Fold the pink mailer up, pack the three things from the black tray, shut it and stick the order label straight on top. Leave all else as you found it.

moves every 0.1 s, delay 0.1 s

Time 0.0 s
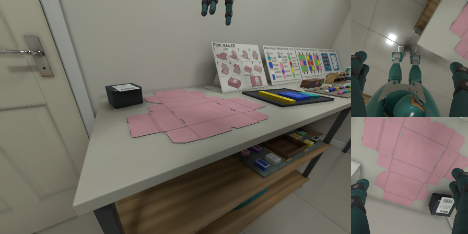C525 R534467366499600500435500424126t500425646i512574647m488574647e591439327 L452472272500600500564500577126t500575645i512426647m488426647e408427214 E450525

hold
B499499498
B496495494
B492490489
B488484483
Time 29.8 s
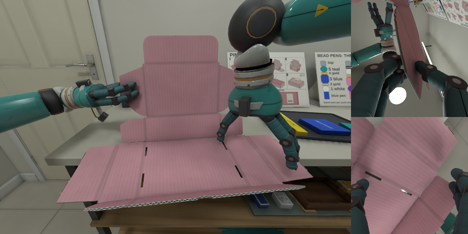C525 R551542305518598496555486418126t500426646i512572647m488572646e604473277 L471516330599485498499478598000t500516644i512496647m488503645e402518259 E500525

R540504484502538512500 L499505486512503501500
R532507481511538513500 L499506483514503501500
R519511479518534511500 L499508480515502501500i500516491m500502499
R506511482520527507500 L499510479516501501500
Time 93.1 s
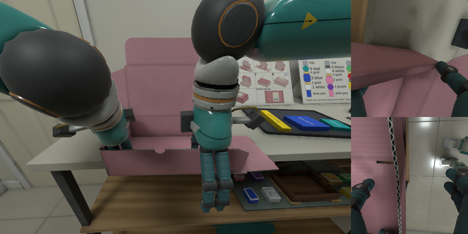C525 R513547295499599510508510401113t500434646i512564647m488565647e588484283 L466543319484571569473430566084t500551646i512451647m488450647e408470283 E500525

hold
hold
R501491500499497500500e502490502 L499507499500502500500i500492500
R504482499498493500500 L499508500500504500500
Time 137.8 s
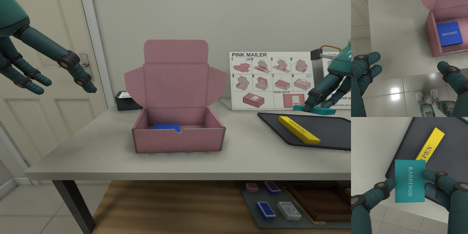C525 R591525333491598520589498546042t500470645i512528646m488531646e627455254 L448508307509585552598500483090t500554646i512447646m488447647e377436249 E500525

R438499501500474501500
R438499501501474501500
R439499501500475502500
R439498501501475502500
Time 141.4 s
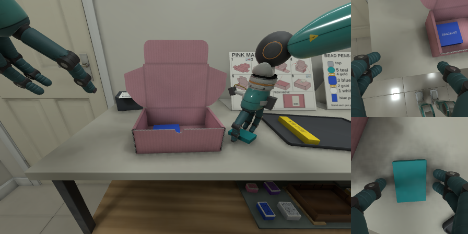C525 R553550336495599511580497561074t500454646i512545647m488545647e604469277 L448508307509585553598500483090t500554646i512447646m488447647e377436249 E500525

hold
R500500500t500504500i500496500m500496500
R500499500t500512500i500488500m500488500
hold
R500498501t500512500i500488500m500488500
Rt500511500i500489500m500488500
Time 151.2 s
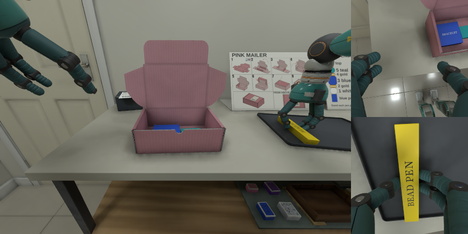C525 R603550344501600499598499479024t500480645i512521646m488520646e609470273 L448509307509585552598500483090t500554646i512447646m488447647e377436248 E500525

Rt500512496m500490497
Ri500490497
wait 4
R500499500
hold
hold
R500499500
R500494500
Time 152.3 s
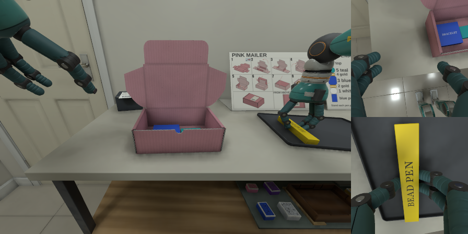C525 R603549344501600499598499479023t500480645i512520646m488520646e609470273 L448509307509585552598500483090t500554646i512447646m488447647e377436248 E500525

R500487500
R500477500
R499468500
R500459500500501500500
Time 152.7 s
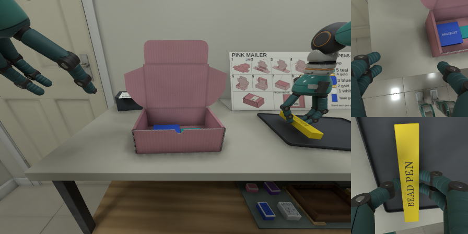C525 R603540344501600500598499479023t500480645i512520646m488520646e611465272 L448509307509585552598500483090t500554646i512447646m488447647e377436248 E500525

R500457500
R500472500
R499490500
hold
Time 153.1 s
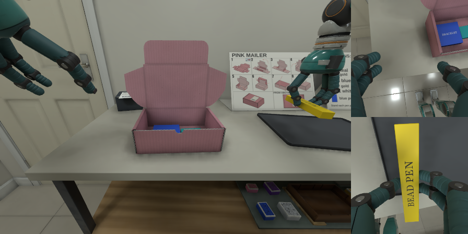C525 R603528344501600500598499478023t500480645i512520646m488520646e612460271 L448509307509585552598500483090t500554646i512447646m488447647e377436249 E500525

hold
R484499498500506500500
R465499496500513501500
R448499495500518501500e492493506
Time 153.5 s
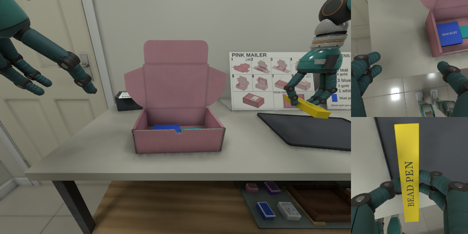C525 R593527343501600499594499466023t500480645i512520646m488520646e611459271 L448509307509585552598500483090t500554646i512447646m488447647e377436248 E500525

R438498494500522501500e487492510
R435498493499524501500e483494512
R435497492499524501500
R434498492500524501500
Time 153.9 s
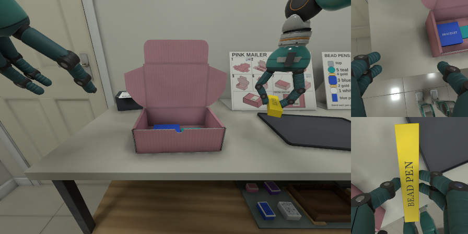C525 R564526340499600498577499436023t500480645i512520646m488520646e604456277 L448508307509585552598500483090t500554646i512447646m488447647e377436249 E500525

R435498493500525500500
R434498493500525500500
R433498493500524500500
R434497493500524500500
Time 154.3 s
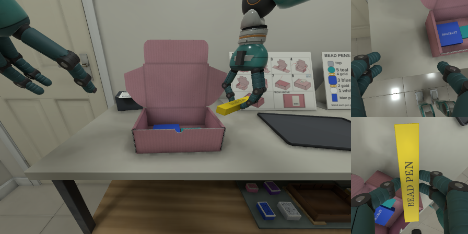C525 R535525336499600498549499413023t500480645i512520646m488520646e590455284 L448508307509585552598500483090t500554646i512447646m488447647e377436249 E500525

R435497493500524500500
R434497493500524500500e451496512
R436498493501524499500
R448499495501520499500
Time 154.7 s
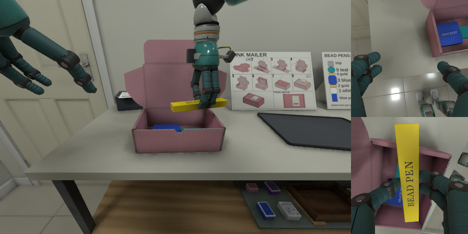C525 R510524333500600498519498402023t500480645i512520646m488520646e569454289 L448508307509585553598500483090t500554646i512447646m488447647e377436248 E500525

R463503497501514500500
R478513501501508500500
R489524504500504500500
R496531505
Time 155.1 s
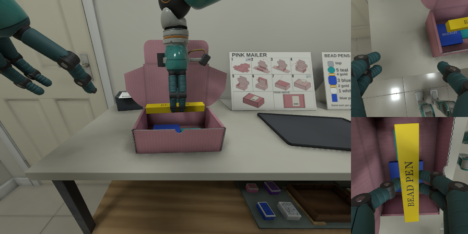C525 R499531333500600498504498400023t500480645i512520646m488520646e558458290 L448508307509585552598500483090t500554646i512447646m488447647e377436249 E500525

R499531505
R501527503
R501522501
R500517500
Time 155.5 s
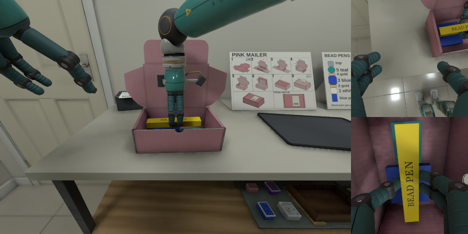C525 R499543334500600498504498400023t500480645i512520646m488520646e556465290 L448508307509585552598500483090t500554646i512447646m488447647e377436248 E500525

R500513500
R500507500501500500500
hold
hold
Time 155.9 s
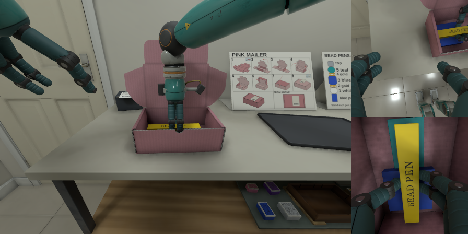C525 R499545335500600499504499400023t500480645i512520646m488520646e555467290 L448508307509585552598500483090t500554646i512447646m488447647e377436249 E500525

hold
Rt500506499i500495499m500495499 Lt500493500i500509500m500508500
R500499500t500501500i500499500m500499500 Lt500490500i500513500m500511500
Rt500499500i500502500m500502500 Lt500490500i500512500m500511500
R500499500t500498500i500503500m500503500 Lt500493500i500512500m500512500
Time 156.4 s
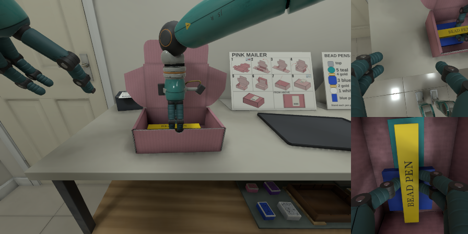C525 R499545334500600499504499400025t500479646i512521647m488520646e556467290 L448508307509585552598500483075t500547646i512455646m488454647e377436249 E500525

R500499500t500497500i500504500m500504500 Lt500495500i500512500m500512500
R500497500t500495500i500505500m500505500 Lt500495500i500512500m500512500
R500492500t500495500 Lt500493500i500511500m500512500
R500484500 L501499501500499500500t500489500i500505500m500505500
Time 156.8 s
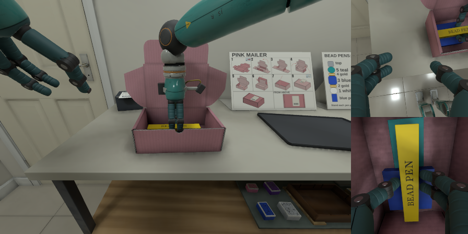C525 R499544334500600499504499400033t500475646i512525647m488525646e556466290 L448508307509585552598500483056t500541646i512469647m488467647e377436249 E500525

R500472500 L506494505502492499500t500488500i500504500m500505500
R500461499 L512489510503484497500t500497499i500503499m500503499
R500454493 L517484515503477494500t500492498i500509498m500510498
R502453487 L521480518504472491500t500497500i500501500m500502500
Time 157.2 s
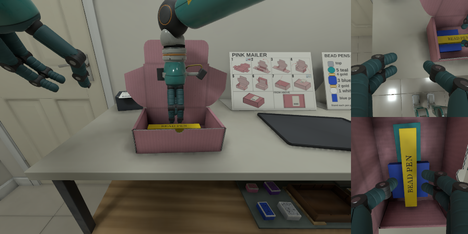C525 R499528333500600499504499400037t500472646i512527647m488527646e559457290 L452504311501583556600496504038t500530645i512475646m488475646e383434256 E500525

R512461490500500501500 L522478521503469489500t500489498i500505499m500506499e533487528
R524470495 L521480522501469487500t500500501i500496501m500496501
R535468499501501502500 L519482526500469485500i500497501
R542462499502501502500 L516487530498469483500
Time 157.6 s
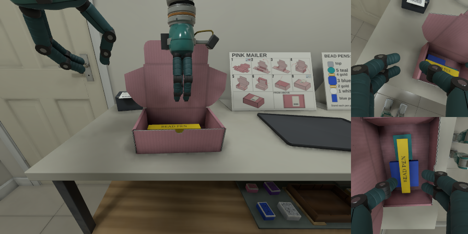C525 R506514330499600500504500400037t500472646i512527647m488527646e571448288 L460496319491582557588480543030t500524645i512477646m488477646e397430267 E500525

R545458499502500502500 L512492534495470482500m500498500
R545459501502500502500 L507497536493470481500
R543466513502500502500 L503501537490469481500e518508515
R537474526501500502500 L501503537487470481500
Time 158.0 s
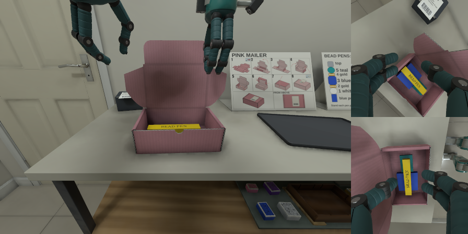C525 R526496332495600505504505400037t500472646i512527647m488527646e587440281 L464494334490589545551466579036t500527646i512474647m488474646e406433274 E500525

R525489540501501502500 L499505537485472483500
R513502549 L498504536484473484500
R505509548501500501500 L499504532484476485500
R503509542502500501500 L498503527485481488500
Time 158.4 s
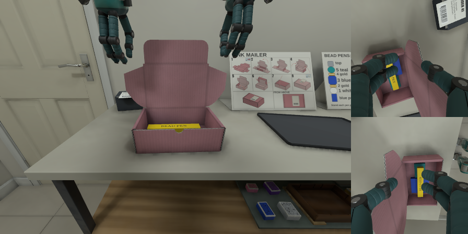C525 R535493349492600505503505400037t500472646i512527647m488527646e579443285 L464495349500598519505481598036t500527646i512474647m488474646e417440282 E500525

R502505527 L499502517490488493500
L499501506496495497500
L499499501
L499499500
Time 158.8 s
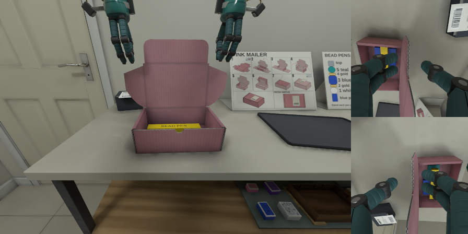C525 R536494358491599507503507400037t500472646i512527647m488527646e572445287 L464496354508599507489494599036t500527646i512474647m488474646e423443285 E500525

R500501501 L500500500501500501500
hold
R500504500t500505500i500495500m500495500 L500502500t500495500i500505500m500505500
R498511497500501500500 L500511498
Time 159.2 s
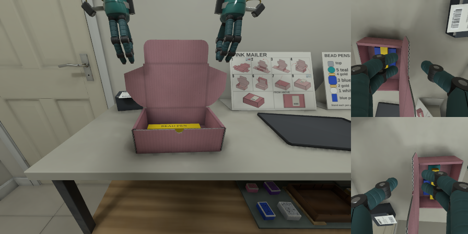C525 R536495359491599507503507400036t500473646i512526647m488526646e572446287 L464496354507599508489493599035t500527646i512475647m488474646e423443285 E500525

R498519496t500505500i500495500 L501519497t500495500i500505500
R498524497500501500500t500505500i500495500m500495500 L502523497t500495500i500505500m500505500
R498523497t500505500i500495500m500496500 L502523498t500495500i500505500m500505500
R498519498t500505500i500495500m500496500 L502519498t500495500i500505500
